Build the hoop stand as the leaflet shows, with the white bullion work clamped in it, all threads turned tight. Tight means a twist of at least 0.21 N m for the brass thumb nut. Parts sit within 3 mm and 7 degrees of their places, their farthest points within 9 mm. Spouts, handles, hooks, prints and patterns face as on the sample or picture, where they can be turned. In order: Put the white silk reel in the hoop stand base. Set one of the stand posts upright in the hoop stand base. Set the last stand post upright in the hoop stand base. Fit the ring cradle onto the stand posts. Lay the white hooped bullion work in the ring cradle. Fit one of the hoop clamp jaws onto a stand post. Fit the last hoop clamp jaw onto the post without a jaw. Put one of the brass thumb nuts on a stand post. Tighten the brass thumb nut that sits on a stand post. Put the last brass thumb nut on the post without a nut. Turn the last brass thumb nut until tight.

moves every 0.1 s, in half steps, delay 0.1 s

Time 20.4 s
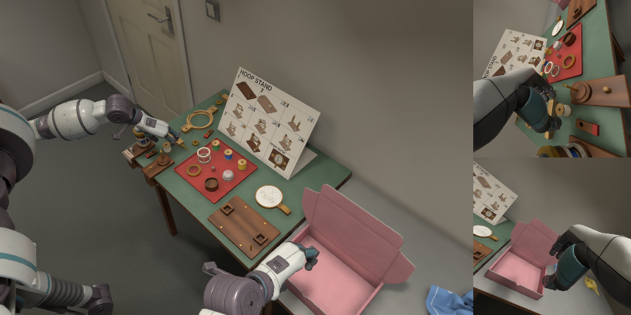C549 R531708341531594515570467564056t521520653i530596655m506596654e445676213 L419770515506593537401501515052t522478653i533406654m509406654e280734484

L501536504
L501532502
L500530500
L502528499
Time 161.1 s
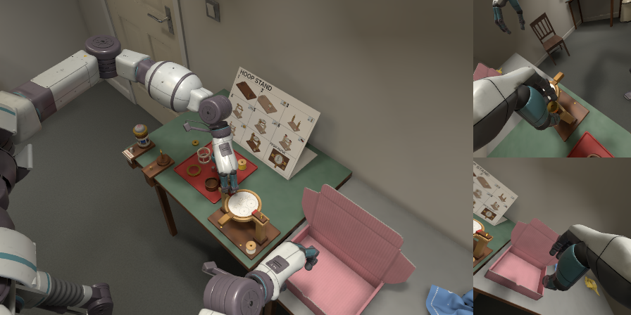C549 R531708341531594515570467564056t521520653i530596655m506596654e445676213 L486742437498600500454499589033t521469653i534416654m509415654e383671519

L499498498500434497500e470484513
L499498498500434497500e472522506
L500500497502434499500e476560501
L500500497502432499500e485572497
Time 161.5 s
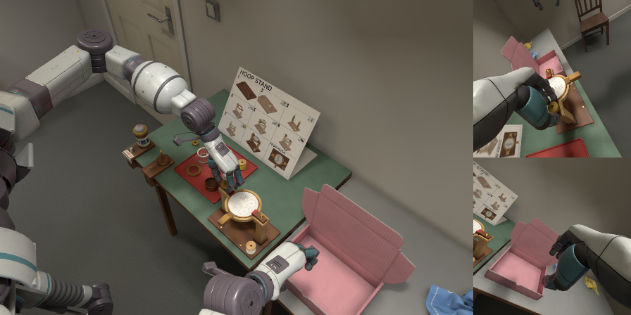C549 R531708341531594515570467564056t521520653i530596655m506596654e445676213 L486742437499600499419499558033t521469653i534416654m509415654e377670522

L502500499502426499500
L502500499502420496500
L503496500502416496500
L500500497503406498500
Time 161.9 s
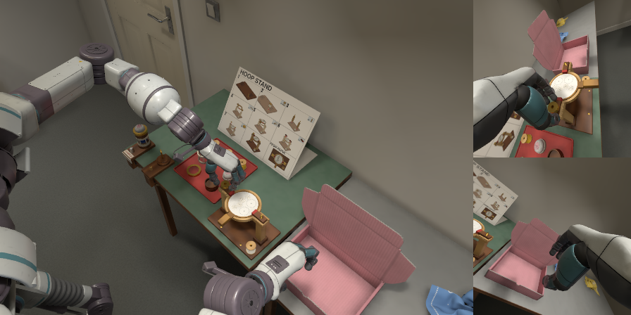C549 R531708341531594515570467564056t521520653i530596655m506596654e445676213 L486742437500600499400500505033t521469653i534416654m509415654e378683520

L502500499504398499500t501498500i500501500m500501500
L502500496504408499500t501495500i500504500m500505500e583532454
L503500498503430500500t500494500
L503498500503458500500t500495500i500504500m500505500
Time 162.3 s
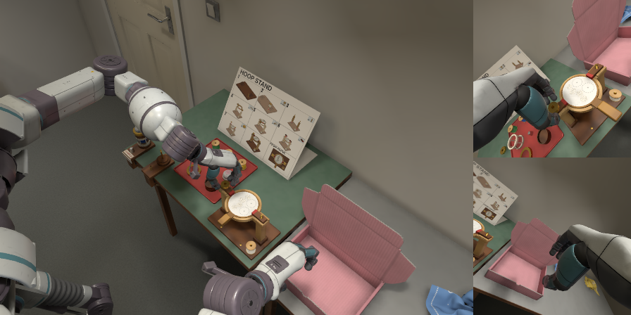C549 R531708341531594515570467564056t521520653i530596655m506596654e445676213 L486742436501600498414500450030t521467653i534417654m509416654e388689514

Lt500499500i500499500m501500500
L498498501503514500500t501496499i500501500m500502499
L498500501503542500500t501490497i499504499m500504498
L500500503501572502500t501487496i499506498m499506497e439470539
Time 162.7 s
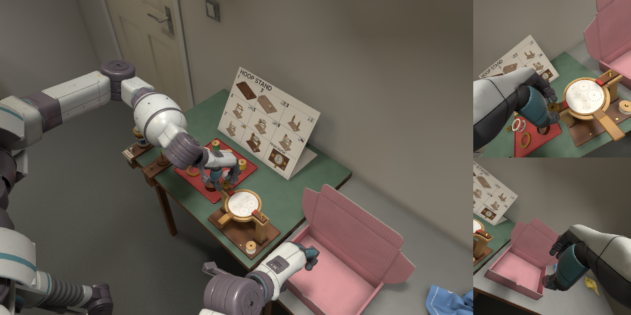C549 R531708341531594515570467564056t521520653i530596655m506596654e445676213 L486742436501600500420501441024t522464653i534419654m509419654e390690512

L500500500498594501500
L500500503497600500500t500488497i499506498m500507498e423460541
L500498503496596498500
L500498503496588498500
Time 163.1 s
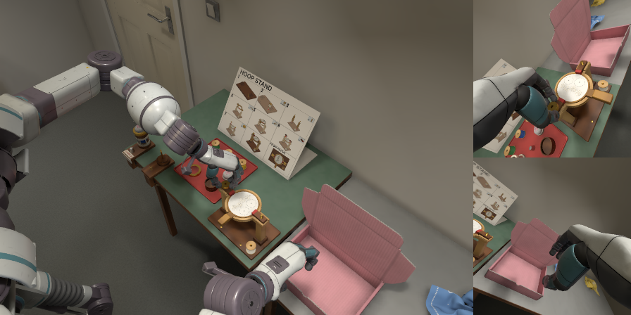C549 R531708341531594515570467564056t521520653i530596655m506596654e445676213 L486742436500600501401500489021t522462653i533420654m509420653e380684518

L501500502497582500500e477462515
L503498500497576500500
L503498500497572500500
L501500502496570501500e513488498
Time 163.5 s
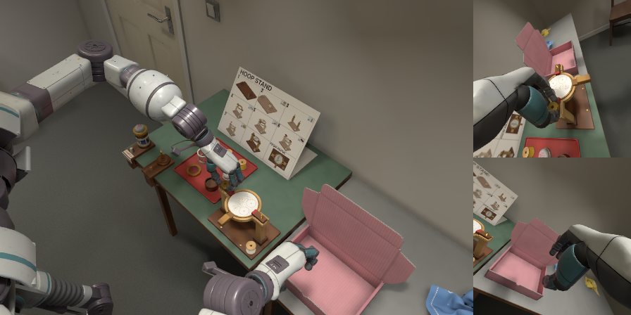C549 R531708341531594515570467564056t521520653i530596655m506596654e445676213 L486742437500600501411500545021t522462653i533420654m509421654e375677521

L501500502497570500500
L503500500498572501500e533502487
L503500500498576501500e548504481
L503500500498580501500t499488497i500506499
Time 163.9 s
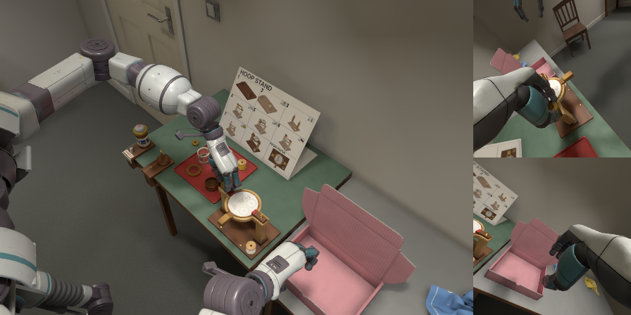C549 R531708341531594515570467564056t521520653i530596655m506596654e445676213 L486742437500600500442500582021t522462653i533421654m509421654e379676520

L502500499498588501500
L502500499500598503500e584516456
L502500499500608503500
L503498498500612503500e604500438
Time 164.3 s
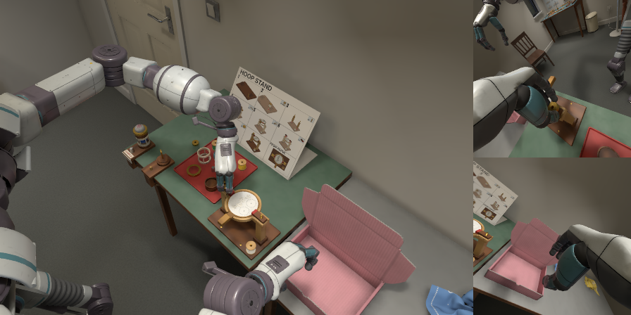C549 R531708341531594515570467564056t521520653i530596655m506596654e445676213 L486742437500600500498500600021t521462653i534421654m509421654e391679514

L502500496500602503500
L503498498501582502500
L499500498502556503500e551492464
L499498498504528502500
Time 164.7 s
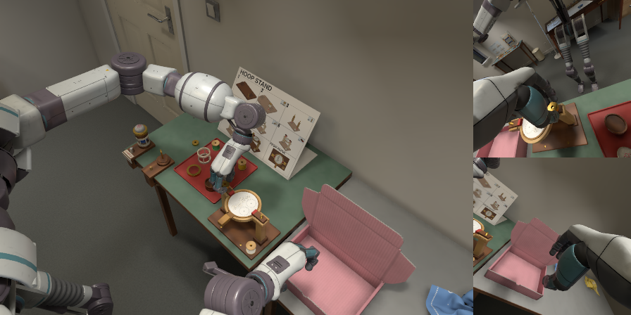C549 R531708341531594515570467564056t521520653i530596655m506596654e445676213 L486742437500600499565501576021t521462653i534421654m509421654e410679502

hold
hold
L500500500500500500500
Lt500490497i499504499m500505498
